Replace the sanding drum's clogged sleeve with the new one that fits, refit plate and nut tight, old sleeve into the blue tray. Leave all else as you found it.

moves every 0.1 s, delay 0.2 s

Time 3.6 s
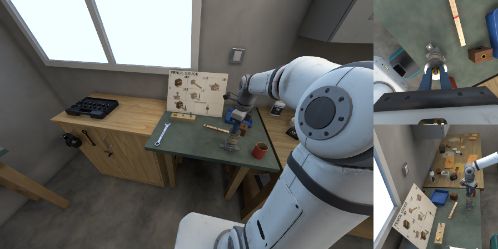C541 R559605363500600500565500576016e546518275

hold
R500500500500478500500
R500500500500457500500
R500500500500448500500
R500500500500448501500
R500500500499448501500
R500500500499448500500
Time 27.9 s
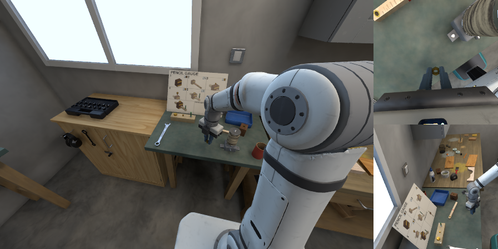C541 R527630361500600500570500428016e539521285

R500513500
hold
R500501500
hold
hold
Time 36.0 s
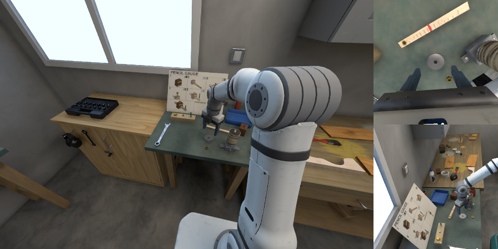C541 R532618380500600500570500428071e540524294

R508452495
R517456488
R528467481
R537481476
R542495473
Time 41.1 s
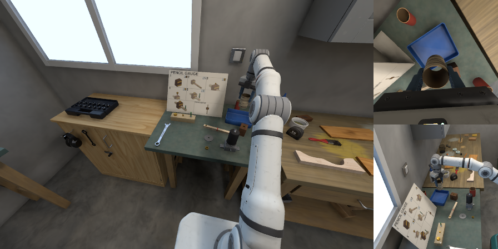C541 R588601421500600500570500428052e564556332

R500517500
hold
hold
hold
hold
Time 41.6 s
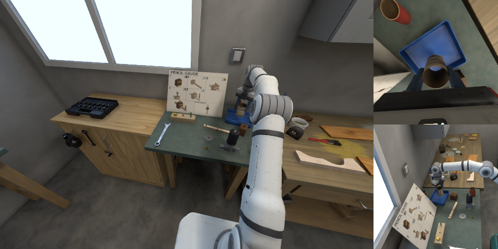C541 R588613421500600500570500428052e564554331

R500505500
R499511500
R499520500
R500524500
R500522499
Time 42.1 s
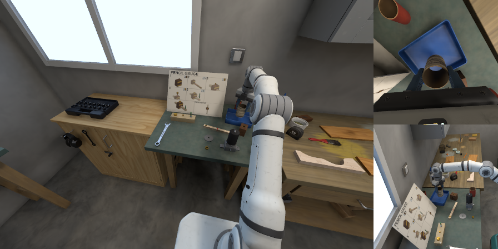C541 R588616422500600500570500428052e564555331

R500516499
R500511500
R500508500500500500521
R500505500
hold
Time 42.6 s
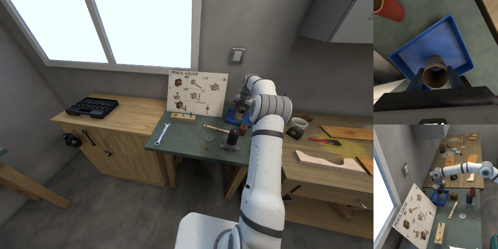C541 R588625422500600500570500428052e564555332

hold
hold
hold
R500491500
R500481499
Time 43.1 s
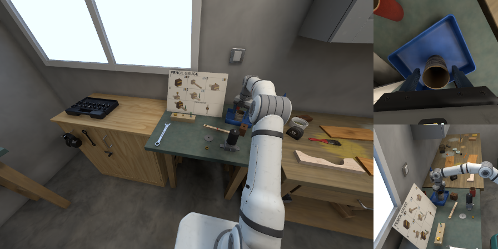C541 R588627422500600500570500428073e564556332

R500467496
R501458491500500500504
R502463475
R502477458
R502488448
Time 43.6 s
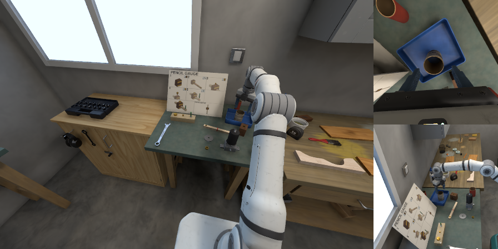C541 R588611416500600500570500429075e563549326

R502496446
R502500445
R503499445
R503499445
R503500445
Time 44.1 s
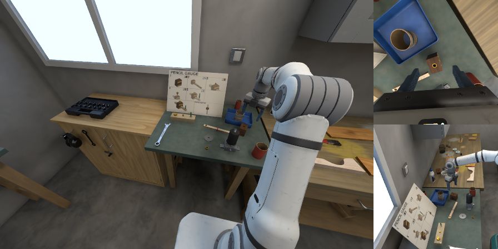C541 R590608388500600501570500428077e560529302

R502500445
R502500446
R502504449
R503509454
R502514470
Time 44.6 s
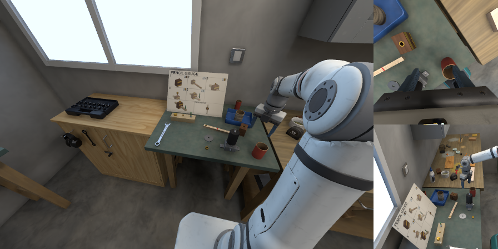C541 R591608362500600501570500428077e555520283

R501515488
R500511498
hold
hold
hold
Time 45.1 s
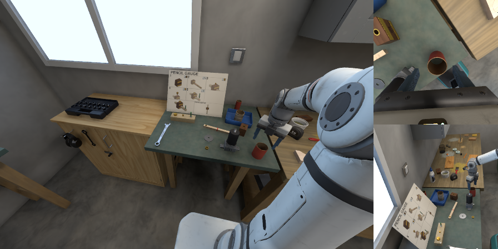C541 R592615351500600500570500428077e553518274

R501505500
R502513499
R502522499
R501527499
R500523499
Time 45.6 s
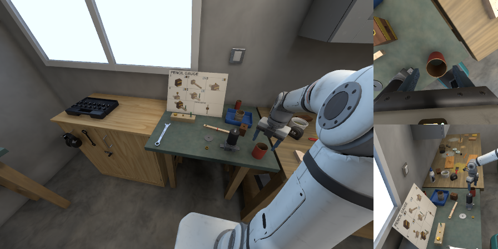C541 R592620351500600500570500428077e554519277

R500516499
R500508499
hold
hold
R500500500500500500474
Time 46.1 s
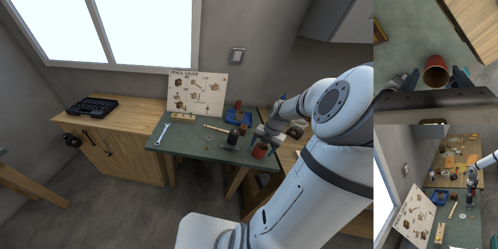C541 R593627350500600500570500428077e556520280

hold
hold
R500499500
hold
hold
hold
